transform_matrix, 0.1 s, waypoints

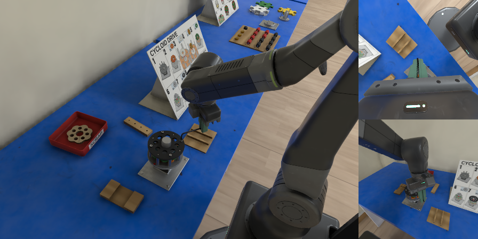R 360 -125 159, -8 -13 -99, -77 64 -2, 3. Base. Camera 219 444 736, 27 -67 -69, -89 -45 9
matrix: -0.631 -0.772 -0.077 0.360 -0.761 0.635 -0.132 -0.125 0.151 -0.024 -0.988 0.159; gripper: 0.003
base: 0.000 0.000 0.000

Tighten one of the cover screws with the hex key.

matrix: -0.650 -0.754 -0.097 0.354 -0.745 0.657 -0.114 -0.119 0.150 -0.002 -0.989 0.159; gripper: 0.000
